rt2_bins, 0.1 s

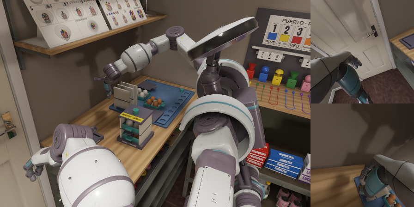R 758 -374 187, 2 -7 -100, 55 -83 7, 22, tips 22 37 154, 29 79 155, 6 79 155. L 547 417 304, 1 0 -100, -100 -1 -1, 119, tips 22 14 152, 30 -130 154, 6 -130 154. Base. Camera 99 837 931, 23 -83 -51, -95 -29 5

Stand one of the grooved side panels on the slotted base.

0 125 120 133 127 129 113 209 128 128 128 128 128 128 128 128 128 128 128 128 128 128 128 0 128 128 128 128 128 128 128 128 128 128 128 128
